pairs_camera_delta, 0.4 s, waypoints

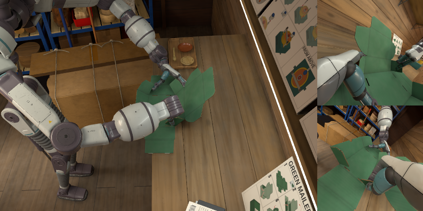R 67 75 1599, 18 67 72, -7 -72 69, 0, tips 22 47 153, 25 65 155, 9 54 91. L 61 -75 1782, -20 96 -21, -97 -15 21, 119, tips 22 32 141, 30 -147 142, 6 -148 143. Base. Camera 1278, -5 -68 -73

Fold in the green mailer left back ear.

R: position x=+0 y=+0 z=+0 thumb thumb_x=+4 thumb_y=+33 thumb_z=-15 index index_x=+7 index_y=-33 index_z=-17 middle middle_x=+0 middle_y=+0 middle_z=-7 | L: position x=+0 y=+0 z=+0 rotation rx=+0.0 ry=+0.1 rz=+0.0 thumb thumb_x=+0 thumb_y=-1 thumb_z=+0 index index_x=+0 index_y=-1 index_z=+0
